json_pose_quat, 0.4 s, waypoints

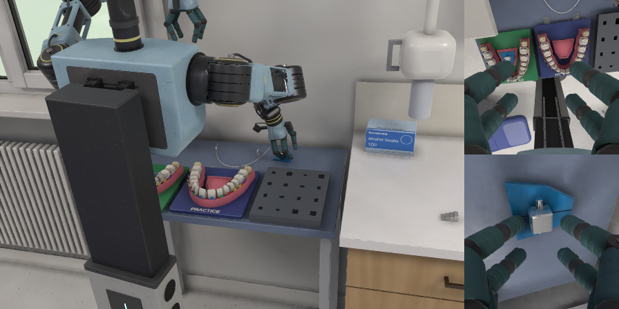R 584 -197 32, 20 -26 -94, 98 1 21, 32, tips 18 -23 131, 19 25 131, -19 24 131, -19 -24 131. L 432 62 480, 0 0 -100, 0 -100 0, 50, tips 19 33 131, 19 -33 131, -19 -33 131, -19 33 131. Base. Camera -851 -679 913, 78 38 -50, 40 -91 -8
{"right": {"position": [0.584, -0.197, 0.032], "rotation": [0.166, 0.705, 0.689, -0.020], "gripper": 0.032, "thumb": [0.018, -0.023, 0.131], "index": [0.019, 0.025, 0.131], "middle": [-0.019, 0.024, 0.131], "ring": [-0.019, -0.024, 0.131]}, "left": {"position": [0.432, 0.062, 0.480], "rotation": [0.000, -1.000, 0.000, 0.001], "gripper": 0.050, "thumb": [0.019, 0.033, 0.131], "index": [0.019, -0.033, 0.131], "middle": [-0.019, -0.033, 0.131], "ring": [-0.019, 0.033, 0.131]}, "base": [0.000, 0.000, 0.000]}

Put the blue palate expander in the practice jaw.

{"right": {"position": [0.584, -0.197, 0.030], "rotation": [0.166, 0.700, 0.694, -0.022], "gripper": 0.016, "thumb": [0.018, -0.015, 0.131], "index": [0.019, 0.016, 0.131], "middle": [-0.019, 0.017, 0.131], "ring": [-0.019, -0.016, 0.131]}, "left": {"position": [0.432, 0.061, 0.480]}}
